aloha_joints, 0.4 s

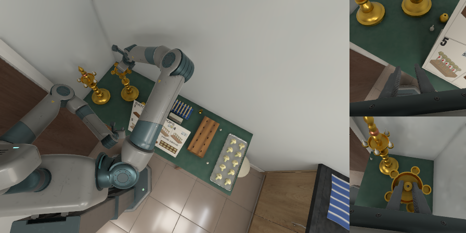R joints 121 31 -141 99 -53 26 161, 697 -142 338, 26 42 -87, 85 -53 0, 24. L joints 73 -11 -125 118 41 -98 146, 370 -88 87, 50 4 -87, 8 -100 0, 39. Torso joints 855. Base. Camera 51 -370 1227, 33 -10 -94, -6 -99 9
[1.266, -0.195, -2.177, 2.066, 0.722, -1.703, 2.542, 0.30, 2.111, 0.535, -2.464, 1.721, -0.919, 0.461, 2.806, 0.19, 0.855, 0.000, 0.000, 0.000]

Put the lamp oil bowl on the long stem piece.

[1.265, -0.195, -2.177, 2.066, 0.722, -1.703, 2.543, 0.30, 2.030, 0.507, -2.513, 1.712, -0.956, 0.354, 2.809, 0.01, 0.855, 0.000, 0.000, 0.000]
